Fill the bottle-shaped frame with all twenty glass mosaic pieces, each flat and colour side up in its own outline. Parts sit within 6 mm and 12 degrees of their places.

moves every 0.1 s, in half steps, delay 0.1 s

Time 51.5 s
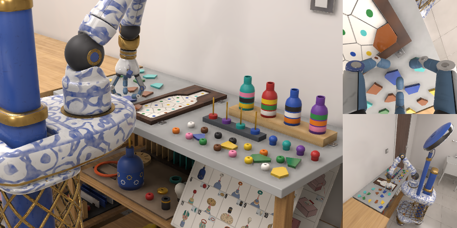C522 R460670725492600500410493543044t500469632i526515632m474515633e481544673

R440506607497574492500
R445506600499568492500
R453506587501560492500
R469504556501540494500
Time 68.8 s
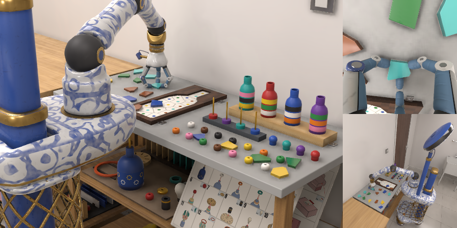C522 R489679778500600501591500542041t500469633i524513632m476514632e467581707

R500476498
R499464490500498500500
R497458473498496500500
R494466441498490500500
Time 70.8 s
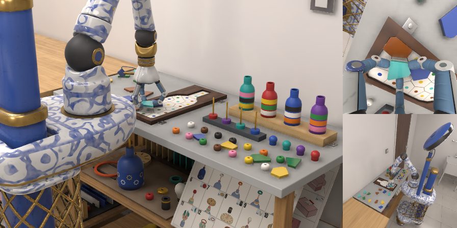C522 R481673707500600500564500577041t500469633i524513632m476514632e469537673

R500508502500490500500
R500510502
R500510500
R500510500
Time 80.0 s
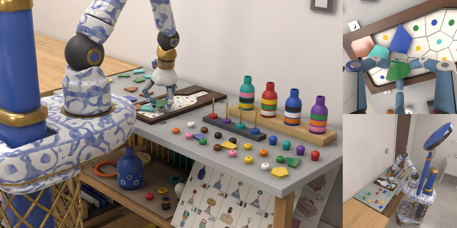C522 R494672707491598515599510490044t500469632i526515632m474515632e479538666

hold
hold
hold
R498502498498494500500
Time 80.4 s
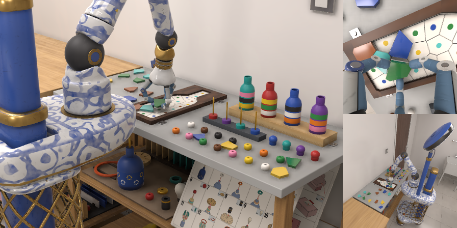C522 R493672709491598516599511488044t500469632i526515632m474515632e478538667

R499504496498488500500
R498506498
R500506498
R500508500
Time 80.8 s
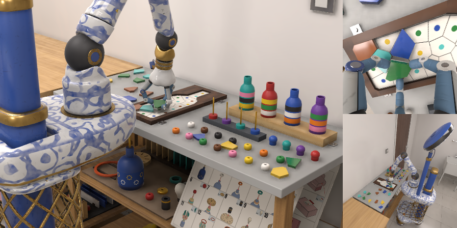C522 R493673708491599514599510493044t500469632i526515632m474515632e479539667

R500508500498500500500
R500506500
R498504500
R500502498
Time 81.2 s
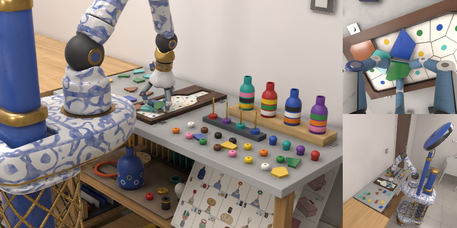C522 R493675708491599514599510493044t500469632i526515632m474515632e479540669

hold
Rt500501500i497497498m503498498
R500500500
Ri498498499m502499499
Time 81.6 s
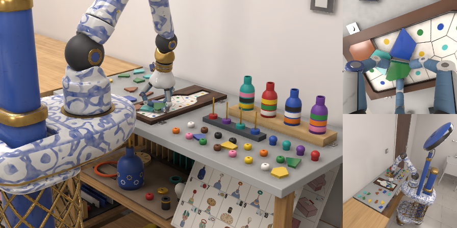C522 R493675708491599514599510493044t500469632i526515632m474515632e479540669

Rt500501500i499500500m501500500
Rt500500501i500501500m499501500
R500498500t500499501i501501500m499501500
Rt500499501i502502501m498501501
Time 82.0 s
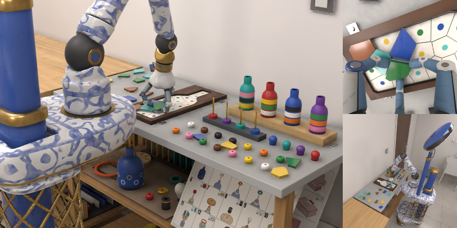C522 R493675708491599514599510493045t500468633i526515632m474515632e480540669

R500496500t500498502i503502503m497502503
R500494500t500499500
R498496504
R497498508
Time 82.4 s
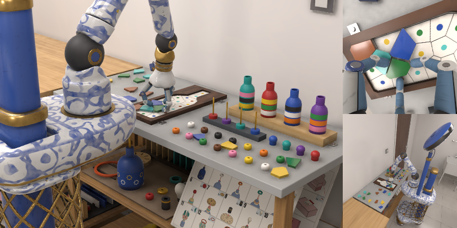C522 R493675708491599514599510493051t500467635i529517634m471517634e479540669

R497500508t500499500
R495498505
R498492502t500499501
R500486500
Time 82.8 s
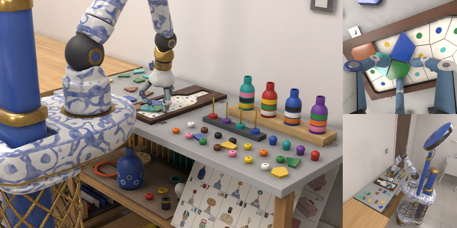C522 R492674709491599514599510493052t500466634i529517635m470517635e478540669

R500484498
R500484502500498500500
R496484512497492496500
R490486527493480491500
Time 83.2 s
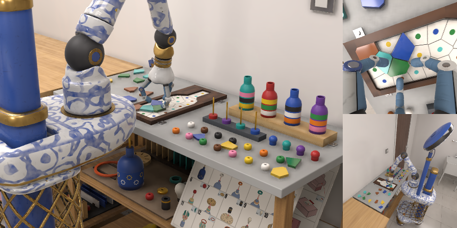C522 R492671710491599514599510494052t500466635i529517635m470517635e476538668

R478494562491456489500
R470502595494432487500
R461508616496416487500e484540564
R458510622495410489500e490548565
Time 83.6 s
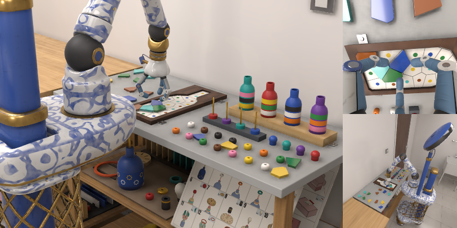C522 R488670722495600506597503524052t500466635i529517635m470517635e469540677

R461510618495414491500
R464510606497422494500
R477508572498446498500
R487504539500472500500
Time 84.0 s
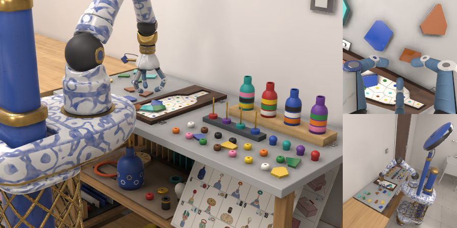C522 R480672747500600500564500577052t500466635i529517635m470517635e467551691

R494502515502488500500
R498500504
hold
hold
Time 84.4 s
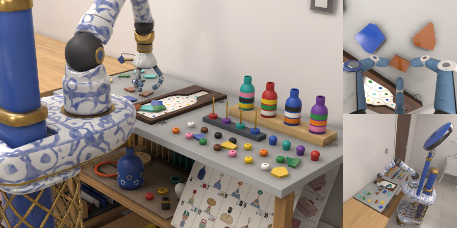C522 R478673752500600500553500585052t500466635i529517635m470517635e468555693

hold
R500506500500502500500t500502499i499499499m501499499
R500514498t500503499i497498499m503498499
R500522500t500501499i499499499m501499499
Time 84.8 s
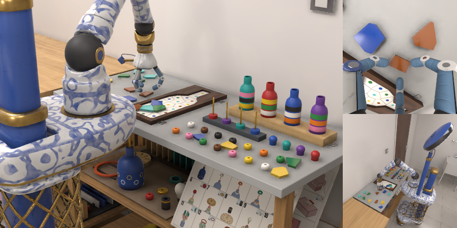C522 R478674752500600500553500585051t500467634i529517634m471517634e468555693

R500526500i500500499
R500520500
R500514500
R500506500
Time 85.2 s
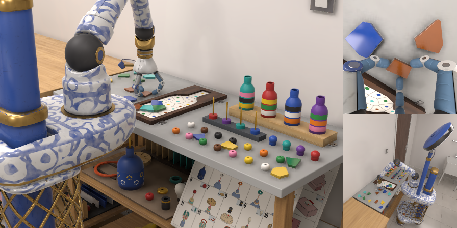C522 R478679752500600500553500585049t500467634i528516633m472516634e468557695

hold
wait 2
R500500500t500502499i497499499m502499499
R500502500500502500500t500505499i496498499m504498499
hold
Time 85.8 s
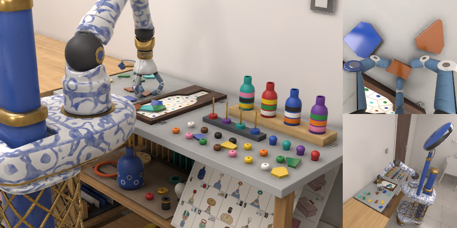C522 R478679752500600500554500584047t500468633i527516633m473516633e468558696

R500502500i496497500m504498500
Ri496497500m505497500
Rt500502500i496498500m505497500
Rt500503499i499500499m502499498
Rt500504499i497499498m503499498
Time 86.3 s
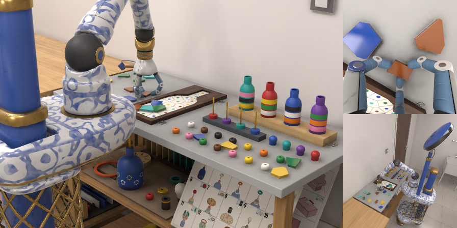C522 R478679752500600500554500584038t500472633i524513633m477513634e468558696

R500494498
R500486500m503498498
R500480500
R500476498
R501466490502500498500
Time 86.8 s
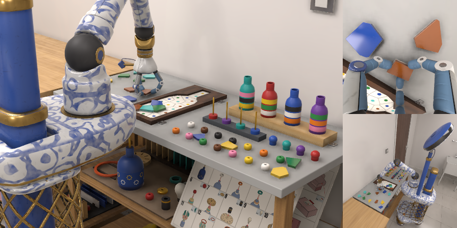C522 R478677752500600500554500584038t500473633i524514632m477513633e468557695

R507458477506502499500
R519468444506508499500
R531486415506512499500
R538498394506514501500
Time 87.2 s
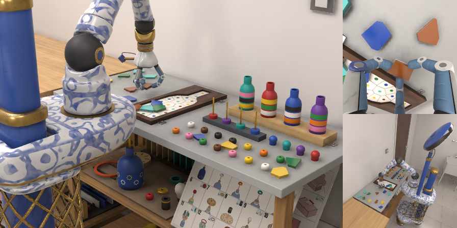C522 R480670746501600504556496583038t500473633i524514632m477513633e467549688

R543504383504516501500
R546508377504516501500
R544510379504516501500
R541510388502514500500
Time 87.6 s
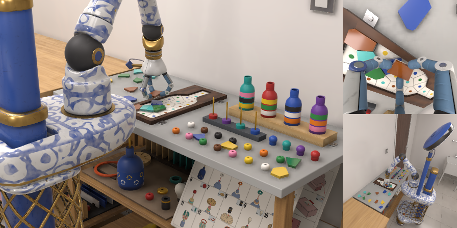C522 R489671722502600508565493576038t500473633i524514632m476513633e472540675

R535508402502512500500
R523506432502510500500
R513502463
R506502487498502502500m504499499
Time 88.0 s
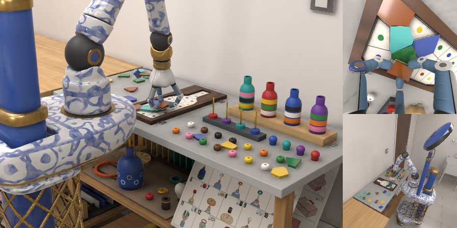C522 R496672701502599511572491569038t500473633i524514632m476513633e477536664

hold
hold
hold
R500502500500502498500
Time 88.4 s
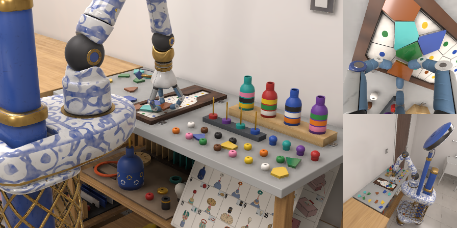C522 R497673699501599510573492568038t500474633i524514632m477514633e478536663

R502506500
R502508500
R500508500
R500506500
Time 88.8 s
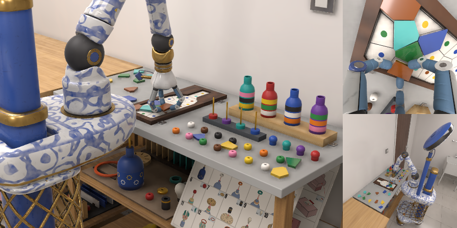C522 R497674699502599510573491568038t500474633i524514632m477514633e478537665

R500506500
R500504500502500500500
hold
hold
